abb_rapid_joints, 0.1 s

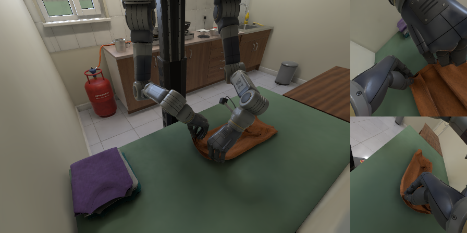R joints 30 16 -35 90 47 -100 -82, 394 -109 862, 0 -1 -100, -11 99 -1, 0, tips 12 40 125, 19 48 124, 5 52 125, -12 47 121, -27 49 110. L joints -15 42 -18 50 45 -70 -60, 525 -96 861, 0 -2 -100, -12 99 -2, 0, tips 15 -37 125, 20 -51 126, 4 -51 126, -13 -47 122, -28 -49 109. Torso joints 658. Base. Camera 831 -383 1354, -73 30 -61, 40 92 -2
T_ROB_R: MoveAbsJ [29.6,16.2,-35.1,89.6,46.7,-100.2,-82.1], vmax, fine, tool0;
T_ROB_R: g_MoveTo 0.0;
T_ROB_R: Set_thumb [11.7,39.7,124.8];
T_ROB_R: Set_index [19.1,47.5,124.4];
T_ROB_R: Set_middle [4.6,52.1,124.6];
T_ROB_R: Set_ring [-12.3,47.3,121.4];
T_ROB_R: Set_little [-27.2,48.6,109.6];
T_ROB_L: MoveAbsJ [-14.5,42.2,-18.3,50.3,44.5,-70.2,-60.3], vmax, fine, tool0;
T_ROB_L: g_MoveTo 0.0;
T_ROB_L: Set_thumb [15.0,-37.0,124.8];
T_ROB_L: Set_index [20.0,-51.3,125.6];
T_ROB_L: Set_middle [3.8,-50.7,125.6];
T_ROB_L: Set_ring [-12.6,-46.9,121.7];
T_ROB_L: Set_little [-28.0,-48.6,109.5];
Set_torso [657.8];
Set_base [0.0,0.0,0.0];

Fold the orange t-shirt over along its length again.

T_ROB_R: MoveAbsJ [26.2,18.0,-35.7,93.6,47.2,-101.7,-75.1], vmax, fine, tool0;
T_ROB_R: Set_thumb [17.6,66.1,113.8];
T_ROB_R: Set_index [19.4,36.0,119.2];
T_ROB_R: Set_middle [4.9,46.1,121.8];
T_ROB_R: Set_ring [-12.3,47.2,121.4];
T_ROB_R: Set_little [-27.1,48.5,109.6];
T_ROB_L: MoveAbsJ [-11.3,40.6,-17.9,57.7,44.4,-75.5,-59.1], vmax, fine, tool0;
T_ROB_L: Set_thumb [17.5,-61.9,115.0];
T_ROB_L: Set_index [19.3,-38.2,120.3];
T_ROB_L: Set_middle [4.9,-44.1,121.6];
T_ROB_L: Set_ring [-12.6,-46.8,121.7];
T_ROB_L: Set_little [-27.9,-48.5,109.5];
